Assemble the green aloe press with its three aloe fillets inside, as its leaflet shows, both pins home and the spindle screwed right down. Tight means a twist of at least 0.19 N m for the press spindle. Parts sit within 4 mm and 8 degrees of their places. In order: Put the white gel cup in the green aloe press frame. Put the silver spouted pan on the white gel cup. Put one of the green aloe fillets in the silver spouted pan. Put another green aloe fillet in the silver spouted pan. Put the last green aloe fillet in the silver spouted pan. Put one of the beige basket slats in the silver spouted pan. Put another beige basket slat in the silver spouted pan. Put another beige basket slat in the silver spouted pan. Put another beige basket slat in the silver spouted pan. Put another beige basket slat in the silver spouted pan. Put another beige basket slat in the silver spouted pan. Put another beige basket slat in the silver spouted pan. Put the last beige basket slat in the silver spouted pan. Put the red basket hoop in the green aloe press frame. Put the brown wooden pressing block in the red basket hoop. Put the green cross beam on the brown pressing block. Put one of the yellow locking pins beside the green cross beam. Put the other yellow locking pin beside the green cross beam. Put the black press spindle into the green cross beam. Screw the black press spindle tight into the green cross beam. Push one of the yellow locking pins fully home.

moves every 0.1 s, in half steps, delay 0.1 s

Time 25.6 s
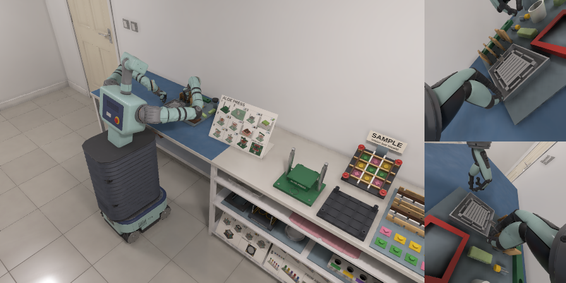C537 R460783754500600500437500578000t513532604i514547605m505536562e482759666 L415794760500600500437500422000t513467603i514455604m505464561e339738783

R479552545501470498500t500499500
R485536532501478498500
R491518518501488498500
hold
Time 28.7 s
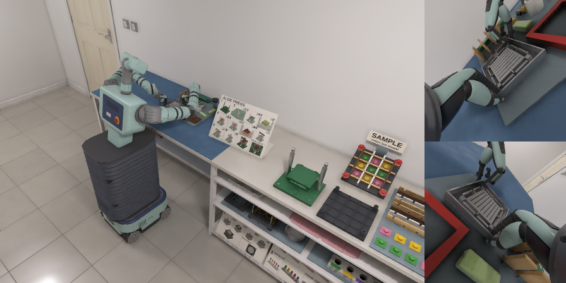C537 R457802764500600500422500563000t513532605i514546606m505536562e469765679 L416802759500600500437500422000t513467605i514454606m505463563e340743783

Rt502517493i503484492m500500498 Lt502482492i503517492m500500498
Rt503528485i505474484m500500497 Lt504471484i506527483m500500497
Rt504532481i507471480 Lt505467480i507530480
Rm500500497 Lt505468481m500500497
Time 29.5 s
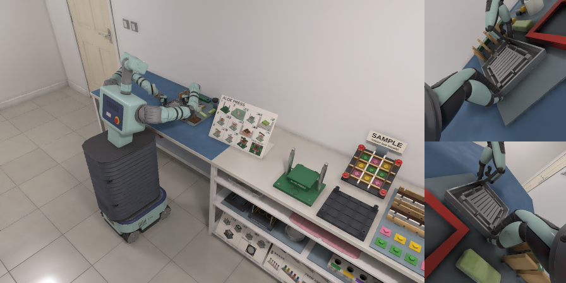C537 R457802764499600500422499563000t513535604i514543605m505536557e469765679 L416802759500600500437500422000t513465604i514456605m505463557e340743783

R500482497 L500484497
R498478496501500498500i507471480m500500498 L500478497m500500498
R498474496 L500474497
R498472496 L500472497
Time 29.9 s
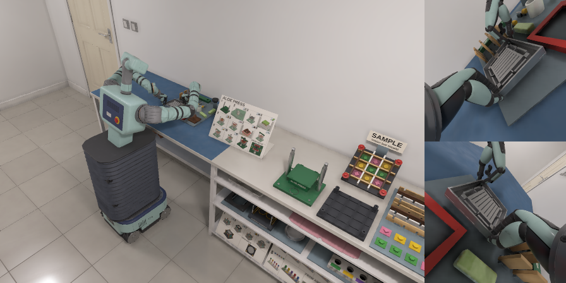C537 R457799764500600500422500563000t513535604i514544605m505537555e470764679 L416799760500600500437500422000t513465604i514456605m505463555e340742783

R498472496m500501499 L500472497m500499498
R498476496 L500476497
R498484496 L500484497
hold
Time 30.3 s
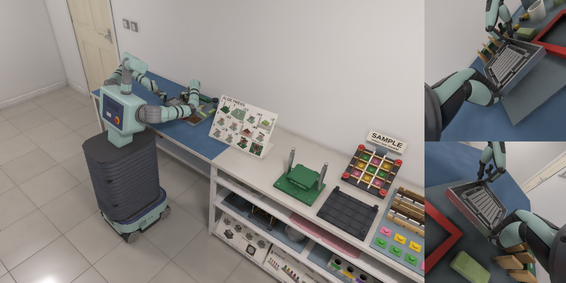C537 R457795764500600500422500563000t513535604i514544605m505537553e470762679 L416795760500600500437500422000t513465604i514456605m505462553e340739783

hold
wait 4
R497496495
hold
hold
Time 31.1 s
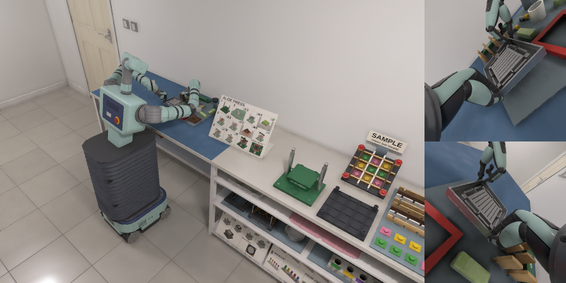C537 R457795764500600500422500563000t513535604i514543605m505538553e471762679 L416794760500600500437500422000t513465604i514456605m505462553e340738783

R497494495500502500500 L498494499500502500500
R496494492500506500500 L497494500501506498500
R496494489500510500500 L497496503501510498500
R494494488502512501500 L497496507502512501500
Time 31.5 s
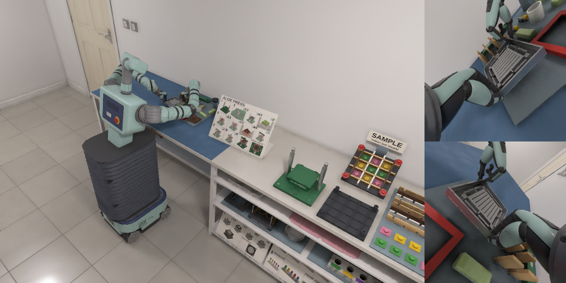C537 R457795763500600500424500565000t513535604i514543605m505538553e471762678 L416794760500600500434500424000t513465604i514456605m505462553e339738783

R493494484502516501500 L494494511500518500500
R492496481500522500500 L494494513500522500500
R490494477500528500500 L493496515500526500500
R487494474500530500500 L493494518501530498500
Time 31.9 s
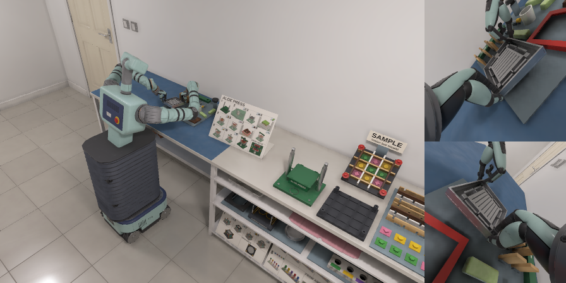C537 R456795760500600500435500576000t513534604i514543605m505538553e475765673 L414795763500600500424500435000t513465604i514456605m505462553e333739783

R486494473500530500500 L494494521500532500500
R484496475502530501500 L497496520500532500500
R483496476502532501500 L498496519500532500500
R482496475499532502500 L498494519500532500500
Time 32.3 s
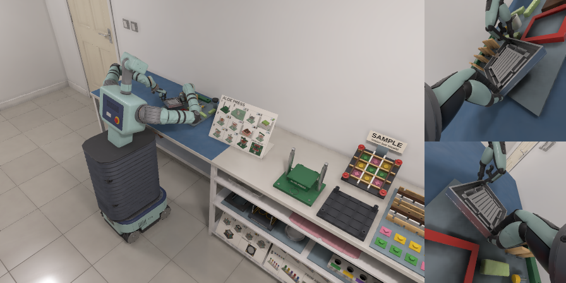C537 R453795755500600501455499589000t513534604i514543605m505538553e479767666 L413795768500600500411500455000t513465604i514456605m505462553e324738783

R480494477499530502500 L501494518500532500500
R480494477500530500500 L501496518501532498500
R479496478500532500500 L502496517501532498500
R478496480500532500500 L503494515500532500500
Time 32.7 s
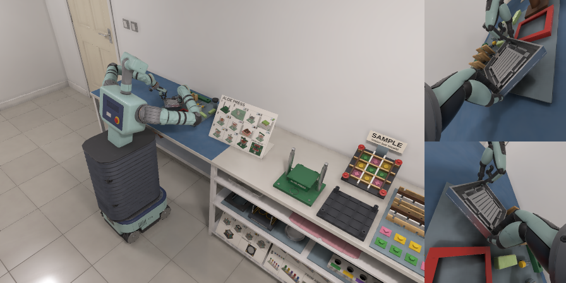C537 R449794750500600501477499597000t513535604i514543605m505538553e481768661 L414795773500600500403500478000t513465604i514456605m505462553e319737782

R478494480500530500500 L505494517500530500500
R477494481500530500500 L507496516500532500500
R475496483500532500500e491506511 L509496515500532500500
R475496483500532500500 L510496513501532498500
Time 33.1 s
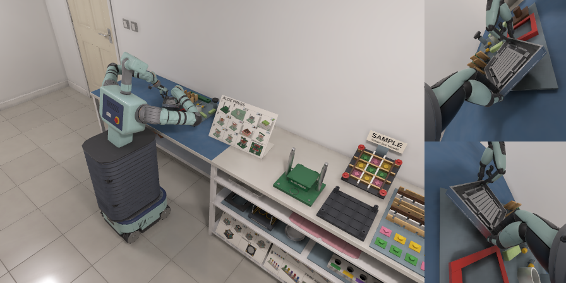C537 R444794747500600501501499600000t513535604i514543605m505538553e482768661 L415795777500600500400500502000t513465604i514456605m505462553e319737782

R475494483500532500500 L511494512501532498500
R476494486498532499500 L514494511500532500500
R477496487498530499500 L515496510500532500500e532512505
R476496488500530500500 L515496510501532498500
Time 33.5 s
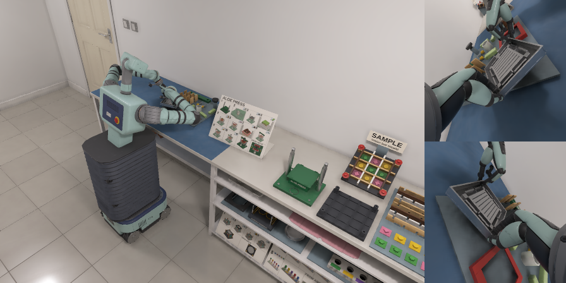C537 R438795744500600500526499597000t513535604i514544605m505538553e480768665 L418795780500600499403500526000t513465604i514456605m505462553e323740783

R473496489500532500500 L515494507501532498500
R475496490498532499500 L516494505500532500500
R476494491498532499500 L519496505502532501500
R475494493500532500500 L522496505503530500500
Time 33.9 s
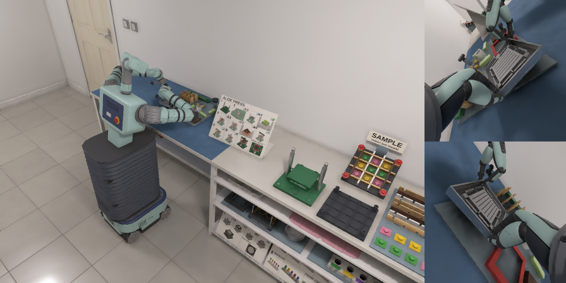C537 R433795742500600500548500588000t513535604i514544605m505538553e476767671 L422795782500600499413501549000t513465604i514456605m505462553e330743783

R477496494500532500500 L522496502501530498500
R475496496500532500500 L522494502500532500500
R476494498501530498500 L523494500502532501500
R476496498500530500500 L522496498503532500500
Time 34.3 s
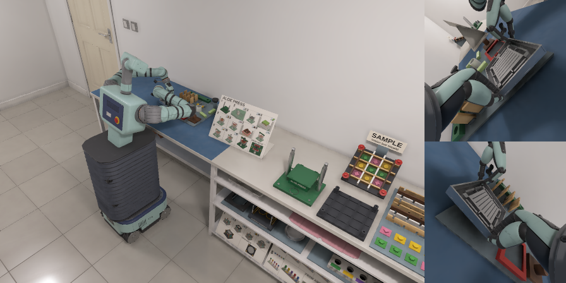C537 R428795742500600500568500573000t513535604i514544605m505538553e471762679 L427795784500600499427501568000t513465604i514456605m505462553e340747783

R476496498500532500500 L521496496501530498500
R476494501500532500500e472440539 L522496495500530500500
R478494502500530500500e469424539 L522496495502530501500
R478496502500530500500e460392537 L521496493503530500500
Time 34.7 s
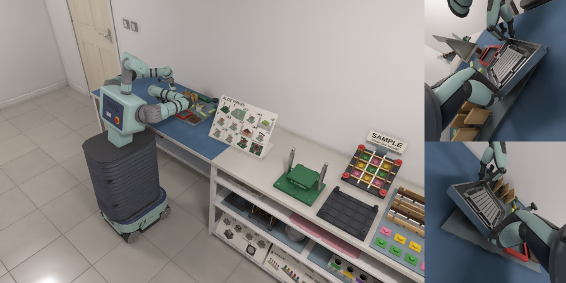C537 R422795743501600500584500555000t513535604i514544605m505538553e465752687 L432795783500600499445501584000t513465604i514456605m505462553e351748781

R480496502500526500500e448370533 L519496492503526500500
R486494502500522500500e441382522 L516496493500522500500e552512480
R492504501500516503500e452434515 L508508493500516500500
R497514500502508501500e473478509 L504518495
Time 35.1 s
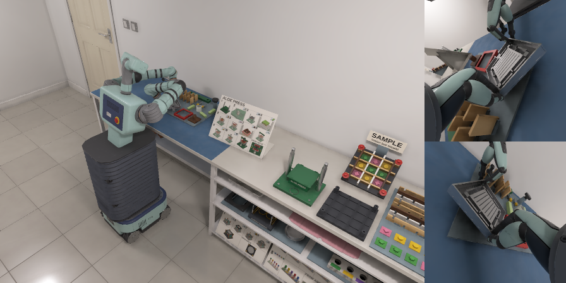C537 R419796744501600500592499538000t513535603i514544605m505538553e454726695 L436796783501600499462501592000t513465604i514456605m505462553e362750777

R498516499500502500500e488500506 L503518497502502501500
R500512497e492502504 L501514496
R498510496 L499510494
R498508496 L498506496
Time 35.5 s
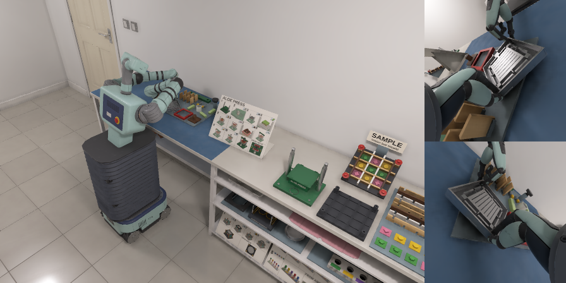C537 R419801745501600500593499536000t513535603i514544605m505538553e449723696 L436801782500600500464500593000t513465604i514456605m505462553e364752776

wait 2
R500498497t503523489i505476487m500500499 L500498497t503476488i505523487
Rt501508497i502491497m500500499 Lt501491497i502509497
Rt500499500i500501500m500500501 Lt500501500i500499500
Rt500499500m500500501 Lt500501500i500499500
